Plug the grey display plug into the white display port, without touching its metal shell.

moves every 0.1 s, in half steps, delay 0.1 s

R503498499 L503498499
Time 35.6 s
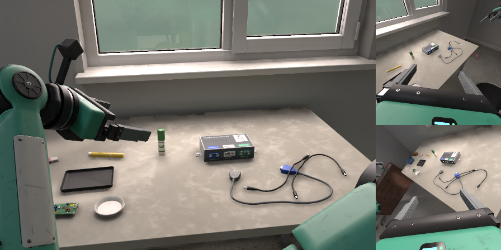C525 R619576432422556528555541573110e726604382 L470565392553548571573518434110e469599290

Le502506510
L502496496e507520525
Le512528538
Le514530540
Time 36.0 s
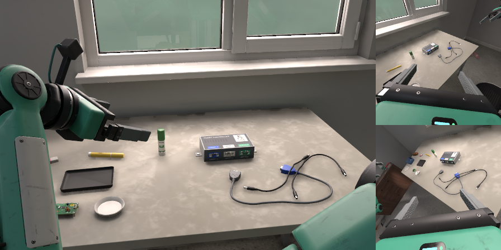C525 R619576432422556528555541573110e726604382 L470565392553547571573518434110e470601292

R502498496 Le515528543
Le515526543
L510502506499500502460e513520536
L520508519497498503460e506508522
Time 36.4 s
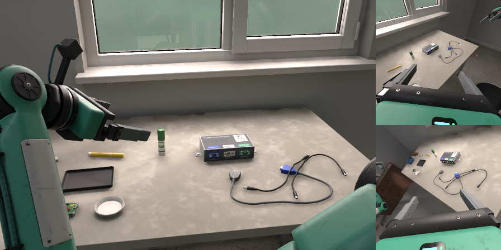C525 R619576432422556528555541573110e726604382 L470565392552547571573518434110e473607301

L534516534492496503460
L542522546490494502468
L550528556488490504500
L557534567483488504500
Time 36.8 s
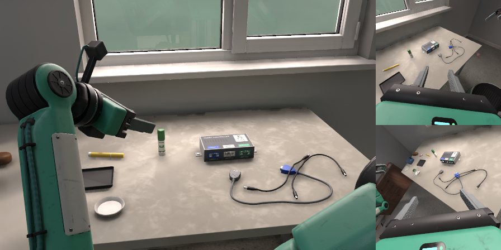C525 R619576432422556528555541573110e726604382 L476568399550552570574516435050e473608304

L561538571481486505500e483476525
L563540572480484507500e485478541
L563542572477484508500e484470550
L561544571477482508500e481460555
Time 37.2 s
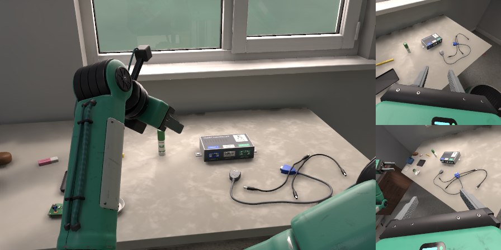C525 R619576432422556528555541573110e726604382 L490578416540564565580510441050e470604309

L560546570475482507500e486462566
L560550570475482507500e498474582
R503498499 L555548566477482508500e516494591
L552546558479484509500e559544607
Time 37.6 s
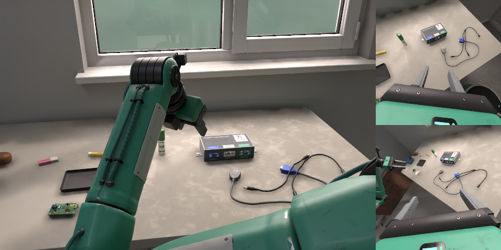C525 R619576432422556528555541573110e726604382 L503588432529577557587504450050e467596323

L549542555480486507500e600580620
L556548558478486506500e624584623
L558556563477484508500e628564614
L560562564477484508500e620544598
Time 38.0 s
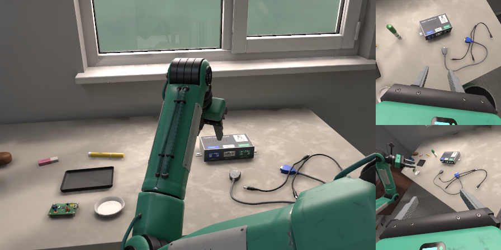C525 R619576432422556528555541573110e726604382 L513598445520586547592501460050e485609346

L557566561477484508500e608528580
L552572556479484509500e597520564
L547576554482486508500e587514551
L541582547482488506500e574512540
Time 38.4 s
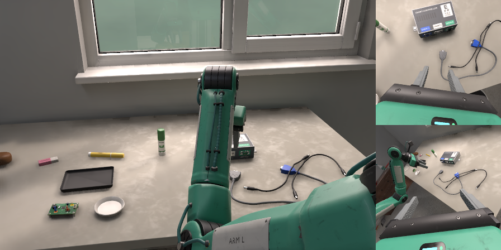C525 R619576432422556528555541573110e726604382 L525613458510594534596500470050e508616363

L533584540485490505500e564510529
L524578530492492503500
L516568520497496501500
L507556509
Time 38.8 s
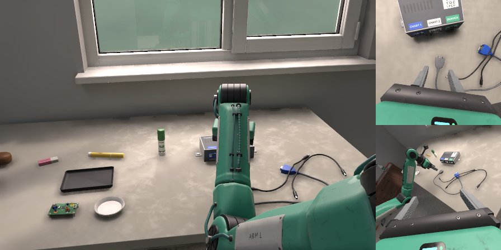C525 R619576432422556528555541573110e726604382 L531630466506596526597500477050e521618369

L504544506
L503524503e518508499
hold
L501498498
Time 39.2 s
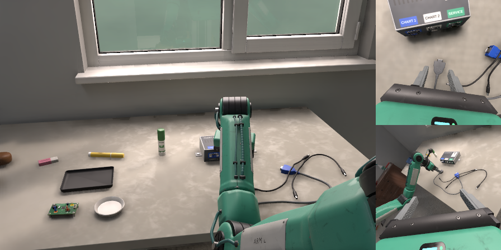C525 R619576432422556528555541573110e726604382 L532638468507597525597500476050e524621368

hold
hold
L499498497
hold
L500496496
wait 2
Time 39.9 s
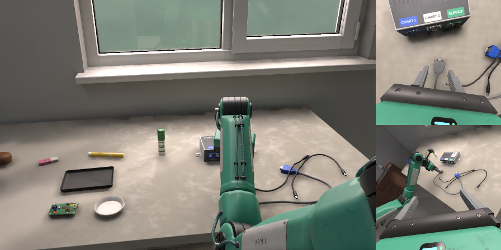C525 R619576432422556528555541573110e726604382 L532638467506596526597500477050e524621368

hold
L503512503499502502500e517502505
L505524509e532504507
L508530508e530506506
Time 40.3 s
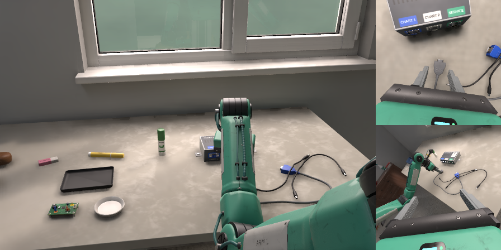C525 R619576432422556528555541573110e726604382 L532639468506597525597500476050e525621368

L502528505e525508502
L502524501e525508502
L500516500e521504502
L503508499e512500503
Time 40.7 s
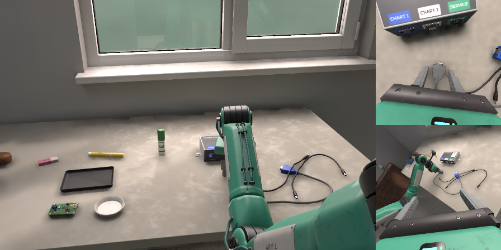C525 R619576432422556528555541573110e726604382 L533645469506597525597500476050e531623368

Le505498504
hold
hold
L501500498500500500460
L501500498500500500460
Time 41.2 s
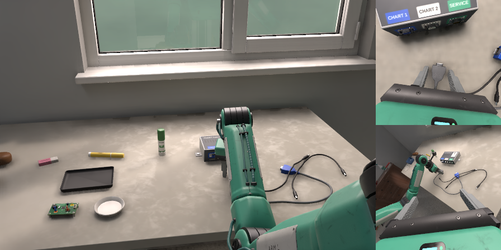C525 R619576432422556528555541573110e726604382 L533646469506597525597500476050e533624368

L498500499500500500460
L498500499500500500490
L498500499500500500490
L499500497500500500490
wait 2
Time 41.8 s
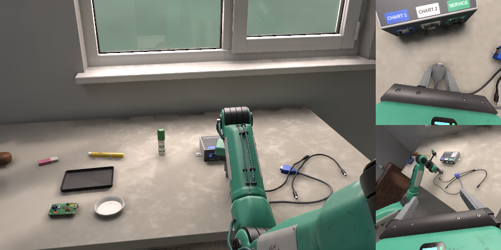C525 R619576432422556528555541573110e726604382 L533646469506597525597500476033e533624368

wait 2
L499486502500498500500
L500472506500492500500e518490518
L499464517500482500500e538484529
L502470527499472502500e552478537
L500478537501466503500e555472540
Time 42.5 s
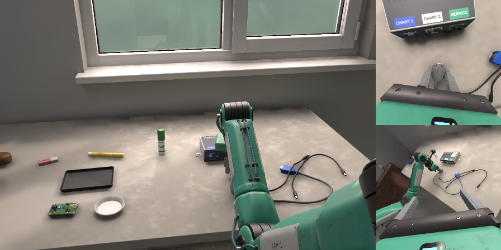C525 R619576432422556528555541573110e726604382 L533642471505597525598500482033e536622371

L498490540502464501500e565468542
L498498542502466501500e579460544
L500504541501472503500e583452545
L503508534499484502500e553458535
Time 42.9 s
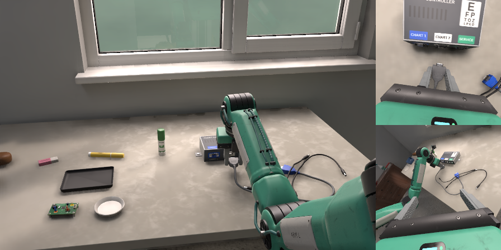C525 R619576432422556528555541573110e726604382 L532640480499597525600499507033e550616379

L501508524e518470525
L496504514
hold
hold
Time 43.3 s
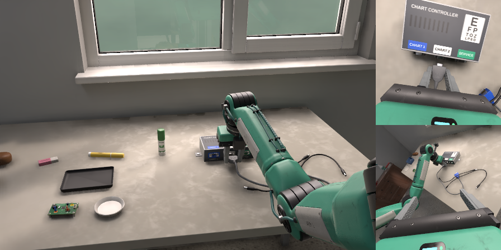C525 R619576432422556528555541573110e726604382 L532642486496597524599500514033e557610385

hold
L500498500512500503500e518510492
L501498503523500503500e534522482
L501498503524500504500
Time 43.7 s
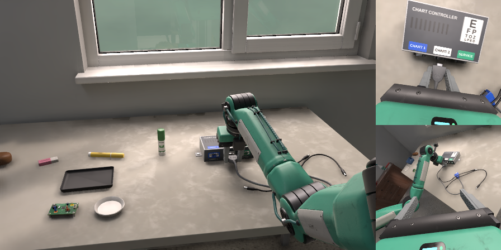C525 R619576432422556528555541573110e726604382 L532642486495595530599500514033e559611384

L498496504522500505500
L497498501514500502500
L498500499506500500500
hold
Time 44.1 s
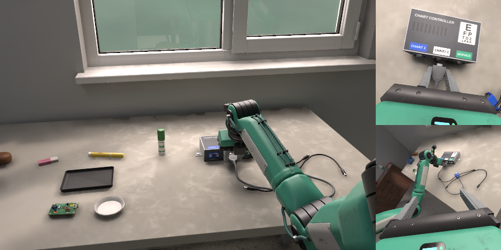C525 R619576432422556528555541573110e726604382 L532642487494591542599501514033e563616379

hold
hold
L498500499503498499500
L497500501504498500500
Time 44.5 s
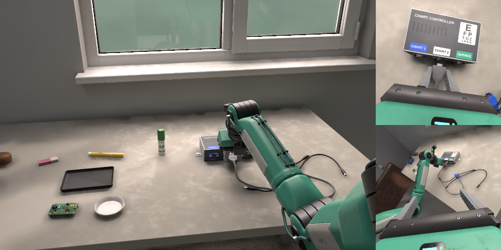C525 R619576432422556528555541573110e726604382 L532642487493590542599501514033e563616378

L498500504
L498498504502500501500
L498498504
L498498504
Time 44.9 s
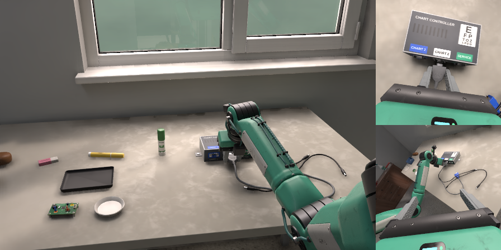C525 R619576432422556528555541573110e726604382 L532642488493590544599501515033e563616378

L498498504
L500498504
L500498504
L500498504
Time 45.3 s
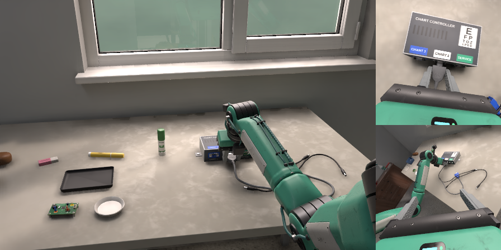C525 R619576432422556528555541573110e726604382 L531642489493590544599501515033e563616379

L500498506
hold
hold
hold
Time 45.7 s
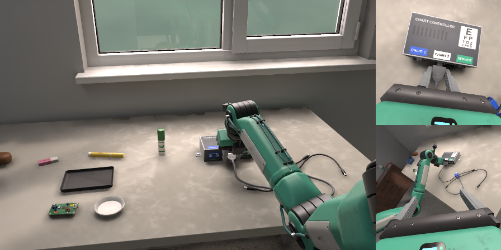C525 R619576432422556528555541573110e726604382 L531642489493590543599501515033e562615380

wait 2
L499498508
L497498512
L496498514
L498498514
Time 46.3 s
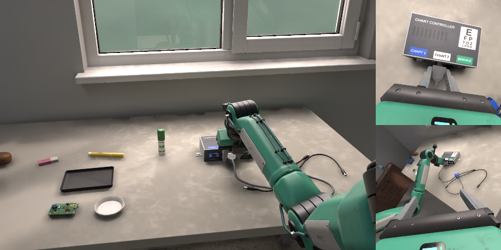C525 R619576432422556528555541573110e726604382 L531642489493590543599501515033e562614380

L497498512
hold
L498498506
L499498502
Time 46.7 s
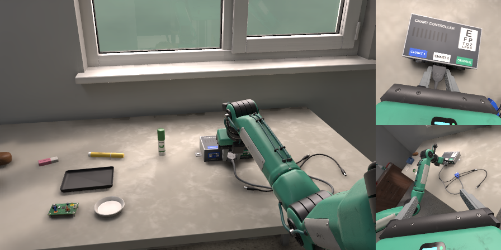C525 R619576432422556528555541573110e726604382 L531642490493590543599501515033e562614381

L501498498
L502498496
hold
hold
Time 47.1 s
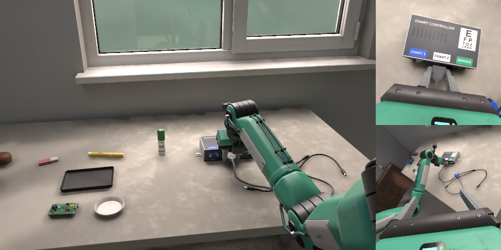C525 R619576432422556528555541573110e726604382 L531642490493590544599501515033e562615380

hold
L501498498500500500517
hold
hold
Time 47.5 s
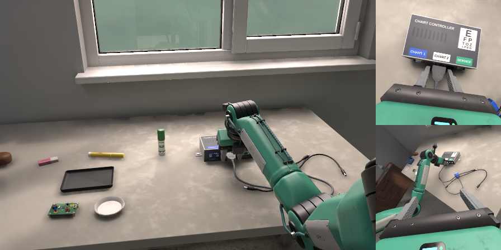C525 R619576432422556528555541573110e726604382 L531642490493590544599501515050e562615380

L499496497
L498486495
L499472491
L502458486
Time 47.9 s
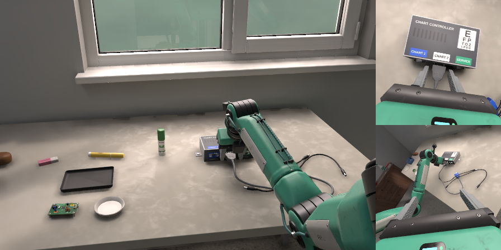C525 R619576432422556528555541573110e726604382 L531641490493590544599501515050e563615380

L504448480
L504438474
L504432469
L503434467
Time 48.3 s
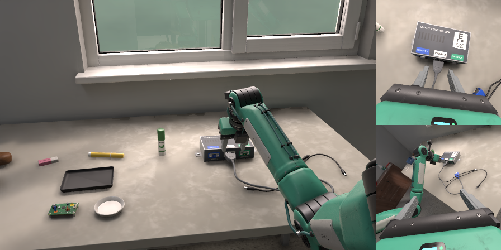C525 R619576432422556528555541573110e726604382 L532629485493589544599501515050e565614380

L503440467
L503450471
L503462477
L502478486
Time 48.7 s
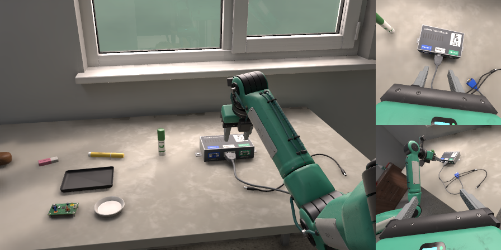C525 R619576432422556528555541573110e726604382 L533618479493589544599501515050e568614380

hold
hold
hold
hold
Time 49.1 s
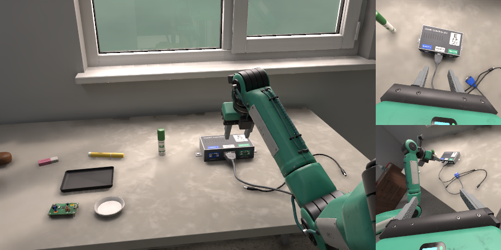C525 R619576432422556528555541573110e726604382 L533616478493590544599501515050e568613380

hold
hold
hold
hold
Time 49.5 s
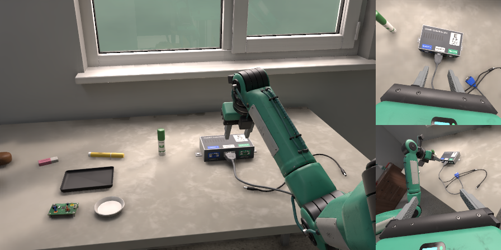C525 R619576432422556528555541573110e726604382 L533616478493590544599501515050e568613380

hold
hold
hold
hold
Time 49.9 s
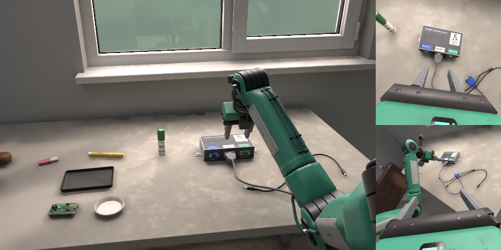C525 R619576432422556528555541573110e726604382 L533616478493590544599501515050e568613380

done
